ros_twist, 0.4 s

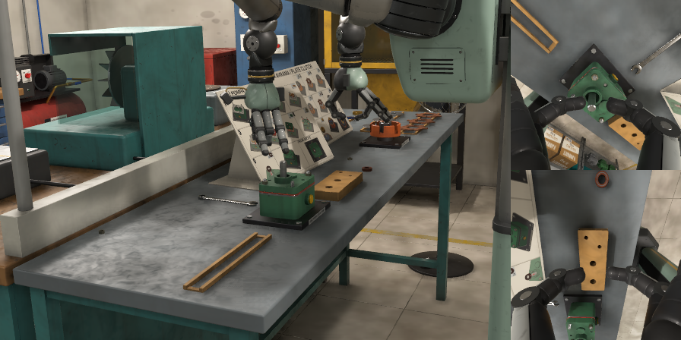R 374 -383 174, 1 0 -100, -100 -9 -1, 24, tips 0 -22 129, 23 102 129, 0 20 130, -23 102 129. L 460 0 179, 1 1 -100, 67 -74 0, 24, tips 0 22 129, 23 -101 131, 0 -20 130, -23 -101 131. Base. Camera -193 1358 511, 43 -87 -25, -90 -44 -4

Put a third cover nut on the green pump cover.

right_twist: {linear: {x: 0.006, y: 0.000, z: -0.002}, angular: {x: 0.00, y: 0.00, z: 0.00}}
right_gripper: {position: 0.024}
right_thumb: {thumb_x: 0.000, thumb_y: 0.000, thumb_z: 0.000}
right_index: {index_x: 0.000, index_y: 0.000, index_z: 0.000}
right_middle: {middle_x: 0.000, middle_y: 0.000, middle_z: 0.000}
right_ring: {ring_x: 0.000, ring_y: 0.000, ring_z: 0.000}
left_twist: {linear: {x: 0.006, y: 0.000, z: -0.003}, angular: {x: 0.00, y: 0.00, z: 0.00}}
left_gripper: {position: 0.024}
left_thumb: {thumb_x: 0.000, thumb_y: 0.000, thumb_z: 0.000}
left_index: {index_x: 0.000, index_y: 0.000, index_z: 0.000}
left_middle: {middle_x: 0.000, middle_y: 0.000, middle_z: 0.000}
left_ring: {ring_x: 0.000, ring_y: 0.000, ring_z: 0.000}
cmd_vel: {linear: {x: 0.174, y: 0.000}, angular: {z: 0.000}}
